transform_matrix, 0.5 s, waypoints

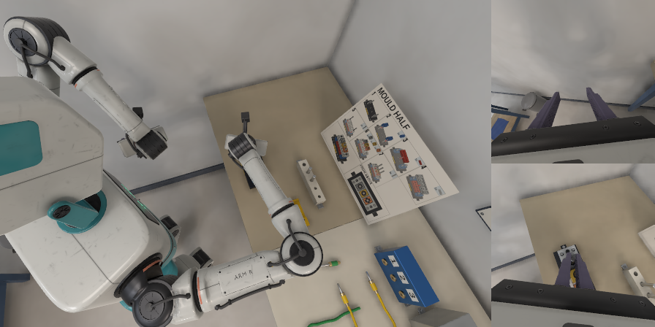R 553 -58 999, 47 27 -84, 50 -87 0, 11. L 274 227 1066, 1 73 -69, 96 -21 -20, 67. Base. Camera 205 -334 1780, 32 27 -91, 67 -75 1
right matrix: 0.729 0.501 0.467 0.553 0.424 -0.866 0.266 -0.058 0.537 0.005 -0.843 0.999; gripper: 0.011
left matrix: 0.293 0.956 0.014 0.274 0.654 -0.211 0.726 0.227 0.697 -0.204 -0.687 1.066; gripper: 0.067
base: 0.000 0.000 0.000

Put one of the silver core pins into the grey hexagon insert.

right matrix: 0.728 0.501 0.468 0.553 0.425 -0.866 0.266 -0.058 0.538 0.005 -0.843 0.986; gripper: 0.000
